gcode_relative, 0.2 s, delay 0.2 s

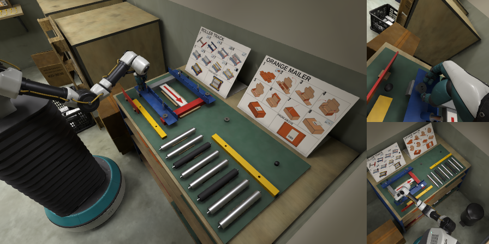R 582 -257 61, 0 0 -100, 49 87 0, 25, tips 12 24 125, 23 63 125, 6 65 125, -10 40 66, -21 39 60. Base. Camera -33 -1068 757, 53 44 -73, 58 -81 -6

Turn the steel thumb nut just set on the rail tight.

G91 G1 X-5.1 Y10.0 Z-0.6 A0.0 B0.0 C0.0 S12.6
M100 (thumb) 2.1 2.3 -0.7
